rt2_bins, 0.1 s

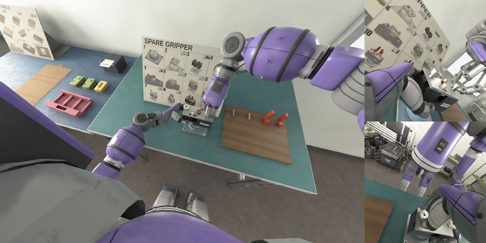R 376 -31 993, -1 -3 -100, -95 31 0, 19, tips 15 28 125, 23 62 126, 6 63 125, -10 41 62. L 380 46 920, -3 -98 -19, -100 4 0, 50, tips 15 -14 124, 21 -79 126, 5 -79 125, -12 -79 122. Base. Head 15 61. Camera 85 17 1402, 47 13 -87, 26 -97 0

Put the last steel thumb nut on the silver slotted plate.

0 128 128 128 131 127 108 243 128 128 128 128 129 128 128 128 128 128 128 128 128 128 128 128 128 128 161 128 128 128 128 128 128 128 128 128 128 128 128 128 128 128 128 128
